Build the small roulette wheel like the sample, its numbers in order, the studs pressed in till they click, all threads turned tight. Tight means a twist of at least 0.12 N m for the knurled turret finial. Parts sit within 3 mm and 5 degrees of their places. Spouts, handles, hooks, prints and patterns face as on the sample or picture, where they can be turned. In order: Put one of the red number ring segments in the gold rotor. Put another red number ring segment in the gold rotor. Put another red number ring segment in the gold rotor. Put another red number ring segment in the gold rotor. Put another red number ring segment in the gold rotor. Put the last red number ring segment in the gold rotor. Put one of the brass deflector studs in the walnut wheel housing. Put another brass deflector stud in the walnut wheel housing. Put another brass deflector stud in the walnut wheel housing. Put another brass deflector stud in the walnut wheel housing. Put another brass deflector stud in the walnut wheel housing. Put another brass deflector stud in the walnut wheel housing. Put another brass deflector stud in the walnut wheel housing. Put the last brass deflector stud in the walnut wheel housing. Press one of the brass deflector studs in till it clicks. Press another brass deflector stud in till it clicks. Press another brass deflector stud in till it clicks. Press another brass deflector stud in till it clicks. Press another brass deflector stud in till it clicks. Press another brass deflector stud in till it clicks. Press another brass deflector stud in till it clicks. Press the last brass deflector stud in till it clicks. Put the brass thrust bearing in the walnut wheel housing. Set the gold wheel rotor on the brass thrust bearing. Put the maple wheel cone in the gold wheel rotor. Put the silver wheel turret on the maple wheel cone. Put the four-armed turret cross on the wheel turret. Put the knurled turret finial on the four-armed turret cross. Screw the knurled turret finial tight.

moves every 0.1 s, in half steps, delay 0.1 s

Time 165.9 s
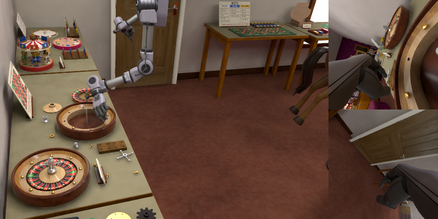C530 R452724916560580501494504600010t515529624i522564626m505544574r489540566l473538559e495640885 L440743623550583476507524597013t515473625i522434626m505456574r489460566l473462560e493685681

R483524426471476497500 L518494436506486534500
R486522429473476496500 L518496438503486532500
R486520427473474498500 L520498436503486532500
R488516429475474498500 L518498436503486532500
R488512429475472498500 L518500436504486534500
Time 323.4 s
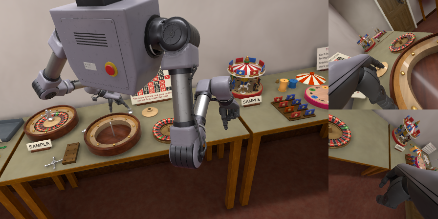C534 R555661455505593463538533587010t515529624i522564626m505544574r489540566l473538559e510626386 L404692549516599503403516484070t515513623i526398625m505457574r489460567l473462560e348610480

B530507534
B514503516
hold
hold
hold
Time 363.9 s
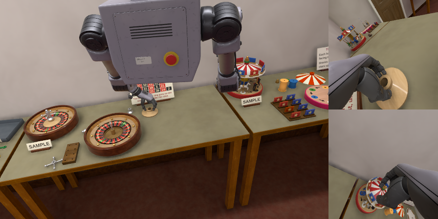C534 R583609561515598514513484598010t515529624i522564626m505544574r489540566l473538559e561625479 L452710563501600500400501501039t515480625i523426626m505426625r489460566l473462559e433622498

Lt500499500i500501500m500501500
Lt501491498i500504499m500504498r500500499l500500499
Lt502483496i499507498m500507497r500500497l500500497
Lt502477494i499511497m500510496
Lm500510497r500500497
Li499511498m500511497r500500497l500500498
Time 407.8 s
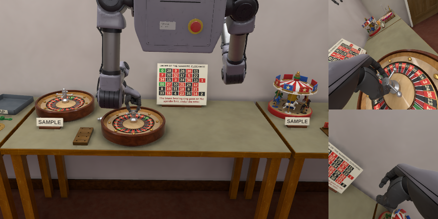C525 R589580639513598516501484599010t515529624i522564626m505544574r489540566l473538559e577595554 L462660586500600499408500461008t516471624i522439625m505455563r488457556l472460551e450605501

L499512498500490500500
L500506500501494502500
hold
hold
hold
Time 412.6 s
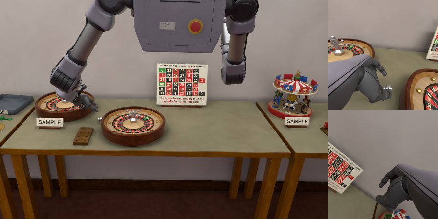C525 R589580639513598516501484599010t515529624i522564626m505544574r489540566l473538559e577595554 L407671606566574513530489405023t515480624i523427626m505457574r489460566l473462559e407592512

L498534501
L500524500
L500514500
hold
hold
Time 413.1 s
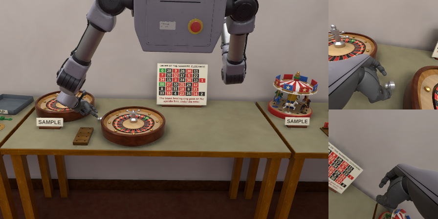C525 R589580639513598516501484599010t515529624i522564626m505544574r489540566l473538559e577595554 L406677607566574514532489406023t515480624i523427626m505457574r489460566l473462559e409593516

hold
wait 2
L513508507500502500500
L527518513
L531522515500502500500
L523524508498502501500
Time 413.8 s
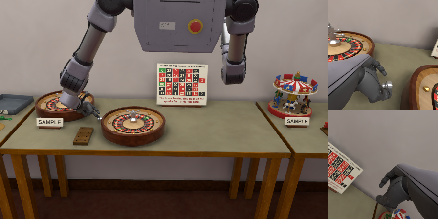C525 R589580639513598516501484599010t515529624i522564626m505544574r489540566l473538559e577595554 L411680609566574513530489405023t515480624i523427626m505457574r489460566l473462559e413595519

L512524505
L504524503
L500518500
L499512498
L500506500
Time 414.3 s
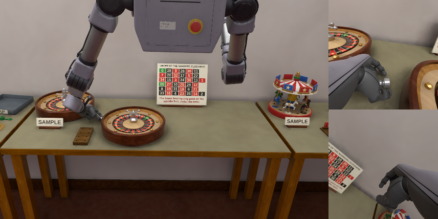C525 R589580639513598516501484599010t515529624i522564626m505544574r489540566l473538559e577595554 L412685609566574512530489405023t515480624i523427626m505457574r489460566l473462559e415596524

hold
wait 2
Lt500498500i500502500
Lt500495500i500505500
hold
Lt500496500i500505500
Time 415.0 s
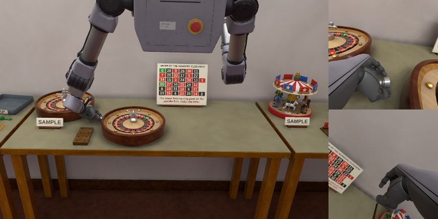C525 R589580639513598516501484599010t515529624i522564626m505544574r489540566l473538559e577595554 L412685609566575512530489405017t515476624i522431626m505457574r489460566l473462559e416596524

Lt500496500i500505500
Li500505500
Lt500496500i500505500
Lt500498499i500504499
Lt501490497i499510496m500500498r500500498l500500499
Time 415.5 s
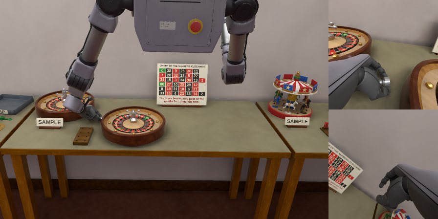C525 R589580639513598516501484599010t515529624i522564626m505544574r489540566l473538559e577595554 L412685609566575512530489405012t515473624i522436626m505457574r489460566l473462559e416596524

Lt502482495i499517494m500500497r500500497l500500497
Lt502480494i499518493m500500497
Lm500500497r500500497
Lt504480494m500500497r500500497l500500498
Lm500500497l500500498
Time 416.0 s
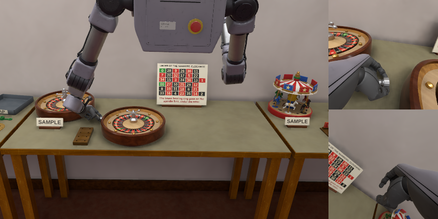C525 R589580639513598516501484599010t515529624i522564626m505544574r489540566l473538559e577595554 L412685609566575512530489405009t513472624i522438625m505457569r489460561l473462556e416596524

Lm500500497r500500497l500500498
L500496500t506481494m500500497l500499498
L498480501
L497458499i499517493m500500497r500499497l500499498
L498428501504502503500
L500410500506506506500
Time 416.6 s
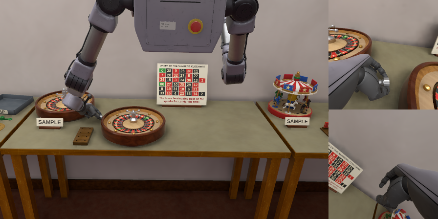C525 R589580639513598516501484599010t515529624i522564626m505544574r489540566l473538559e577595554 L412679609565575512530489405009t513472624i522438625m505456565r488459558l473461553e413595516

L503418501511514512500m500499498r500499499l500499499
L506436503517520518500
L506454503520522521500
L505466502520522521500
L504472503519522522500
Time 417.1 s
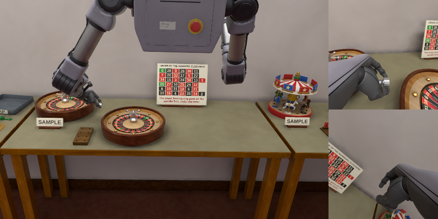C525 R589580639513598516501484599010t515529624i522564626m505544574r489540566l473538559e577595554 L412662610555582513516505401009t513472624i522438625m505455563r488458556l472460551e407592506

L504474503519524522500
L504478503520524524500
L505480502521522523500
L507482501520522521500t506480494r500499500
L505484502519524522500
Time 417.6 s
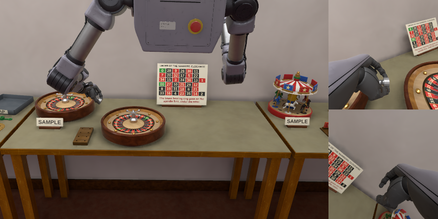C525 R589580639513598516501484599010t515529624i522564626m505544574r489540566l473538559e577595554 L413656610540590519492524403009t514472624i522438625m505455563r488458556l472460551e404589503

L504484503520524524500
L504484503520522524500
L505486502519522522500
L505486502519522522500
L504488500519522522500
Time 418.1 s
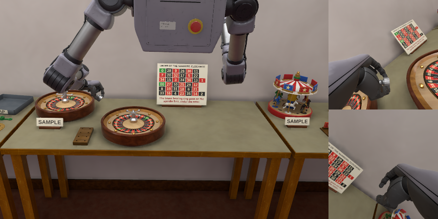C525 R589580639513598516501484599010t515529624i522564626m505544574r489540566l473538559e577595554 L414652611525593528466536413010t515472624i522438625m505455563r488457556l472460551e402588502

L504488500519522522500
L504488500519524522500
L504488503519524522500
L504490503521522523500
L505490502521522523500
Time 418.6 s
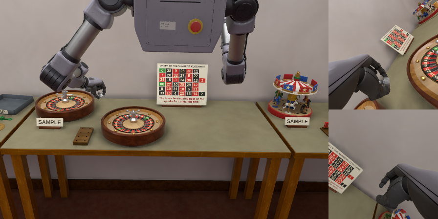C525 R589580639513598516501484599010t515529624i522564626m505544574r489540566l473538559e577595554 L415649612513591540441540430010t515472624i522438625m505455563r488457556l472460551e400586501

L504492500519522522500
L503490501520524524500
L503492501520524524500
L504492500520524524500
L504494500519522522500
